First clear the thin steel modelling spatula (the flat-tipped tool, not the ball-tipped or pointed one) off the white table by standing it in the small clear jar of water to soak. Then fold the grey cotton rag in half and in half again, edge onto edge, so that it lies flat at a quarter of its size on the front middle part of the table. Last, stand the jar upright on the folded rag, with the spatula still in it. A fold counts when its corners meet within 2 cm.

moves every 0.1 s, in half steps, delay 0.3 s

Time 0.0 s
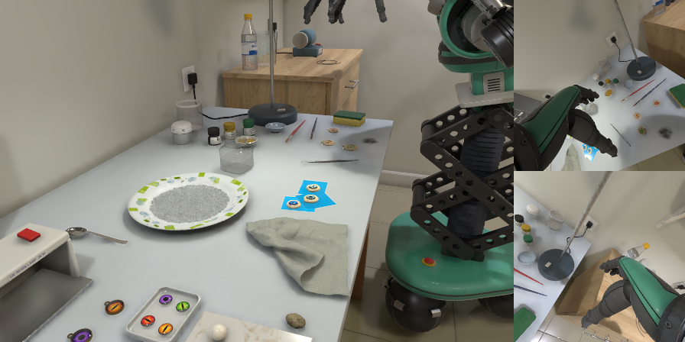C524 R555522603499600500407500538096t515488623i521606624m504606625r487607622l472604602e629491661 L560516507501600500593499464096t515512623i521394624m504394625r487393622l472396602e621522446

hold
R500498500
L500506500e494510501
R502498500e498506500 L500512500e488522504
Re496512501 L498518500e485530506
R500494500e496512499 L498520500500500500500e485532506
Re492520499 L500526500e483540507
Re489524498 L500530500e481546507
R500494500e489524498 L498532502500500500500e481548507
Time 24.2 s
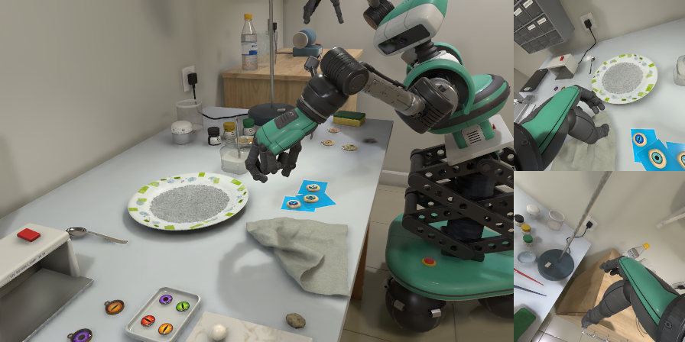C524 R555522603500600500407500538096t515488623i521606624m504606625r487607622l472604602e617522653 L506578414499598518598498518031t515476624i524430625m506430625r491460566l479461559e588559460

L529530430467510497500
L530528432467510499500
L527524439469510499500
L519518454478508500500
L513512469486506498500
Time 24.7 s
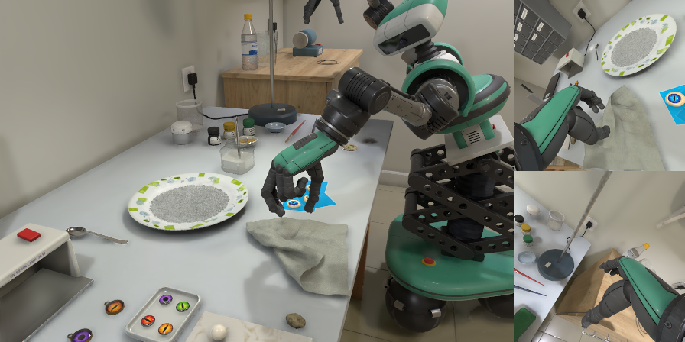C524 R555522603500600500407500538096t515488623i521606624m504606625r487607622l472604602e617522653 L513586395501599488600500507034t515478624i524429625m506429625r490460566l479461559e590562458

L508506485492502499500
hold
hold
L500498500
hold
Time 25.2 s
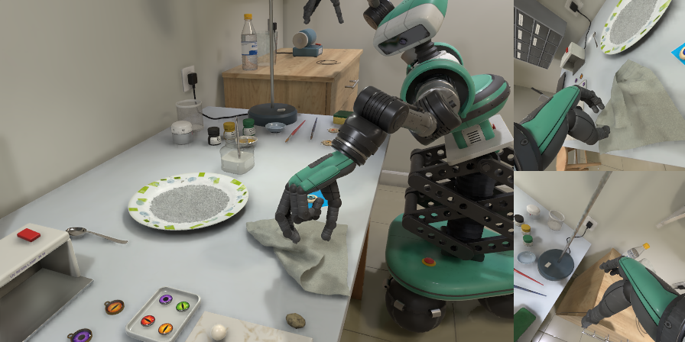C524 R555522603500600500407500538096t515488623i521606624m504606625r487607622l472604602e617522653 L518590384500596471600500500034t515478624i524429625m506429625r490460566l479461559e592566457

hold
hold
hold
L500498500
hold
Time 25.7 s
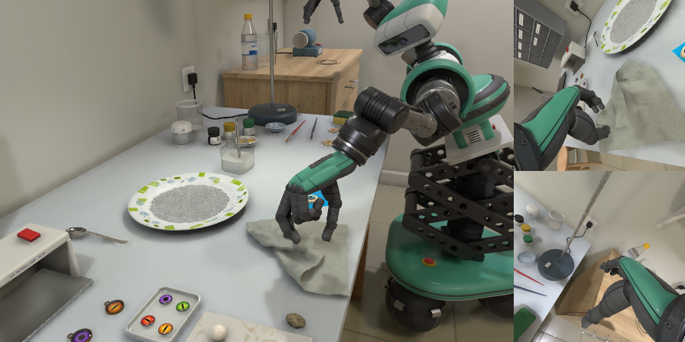C524 R555522603500600500407500538096t515488623i521606624m504606625r487607622l472604602e617522653 L518590384500596471600500501034t515478624i524429625m506429625r490460566l479461559e592566457

hold
L502498500500496502500t500501500i500499500m500499500
L502498500503488504500
L502502500507478505500
L502504500509472507500
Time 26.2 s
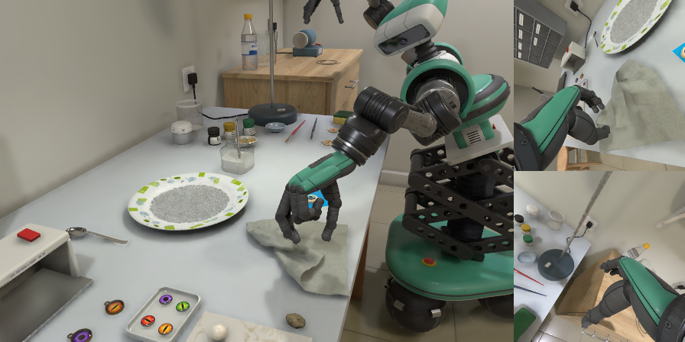C524 R555522603500600500407500538096t515488623i521606624m504606625r487607622l472604602e617522653 L518590384500596471600500501034t515478624i524429625m506429625r490460566l479461559e592566457

L502504500511468508500
L502504502512464510500
L502504502512464510500
L504504501509464509500
L504504499509464509500
